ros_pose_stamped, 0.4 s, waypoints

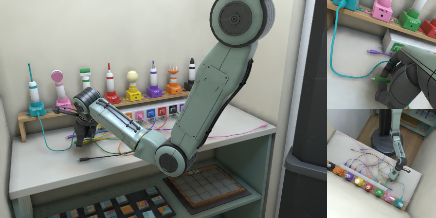R 693 -21 21, 19 15 -97, 60 -80 -1, 0, tips 21 46 127, 25 70 130, 8 53 76, -14 50 69. Base. Camera -130 632 533, 52 -78 -35, -84 -55 -2
pose: {position: {x: 0.6934, y: -0.0206, z: 0.0207}, orientation: {x: -0.942, y: -0.313, z: -0.115, w: 0.042}}
gripper: {position: 0.0000}
thumb: {thumb_x: 0.0212, thumb_y: 0.0460, thumb_z: 0.1274}
index: {index_x: 0.0248, index_y: 0.0698, index_z: 0.1297}
middle: {middle_x: 0.0082, middle_y: 0.0526, middle_z: 0.0759}
ring: {ring_x: -0.0136, ring_y: 0.0502, ring_z: 0.0686}
base: {forward: 0.0000, left: 0.0000, turn_left: 0.000}

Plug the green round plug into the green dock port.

pose: {position: {x: 0.6906, y: -0.0179, z: 0.0553}, orientation: {x: -0.942, y: -0.314, z: -0.114, w: 0.042}}
thumb: {thumb_x: 0.0236, thumb_y: 0.0556, thumb_z: 0.1227}
index: {index_x: 0.0265, index_y: 0.0605, index_z: 0.1250}
middle: {middle_x: 0.0082, middle_y: 0.0533, middle_z: 0.0747}
ring: {ring_x: -0.0136, ring_y: 0.0504, ring_z: 0.0675}
